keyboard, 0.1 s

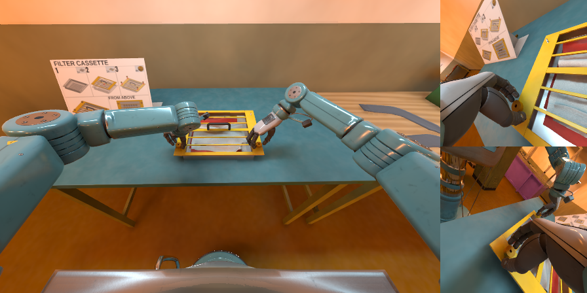R 163 460 403, 0 100 0, -97 0 -25, 33, tips 15 23 124, 24 71 126, 6 71 126. L -175 462 402, 0 100 0, 85 0 -53, 34, tips 16 -23 124, 24 -72 125, 7 -71 125. Base. Head 0 50. Camera 522, 0 77 64, 100 0 0

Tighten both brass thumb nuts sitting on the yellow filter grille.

R> x10 thumb 0 2 0 index 0 -2 0 middle 0 -2 0 L> x9 thumb 0 -2 0 index 0 2 0 middle 0 2 0
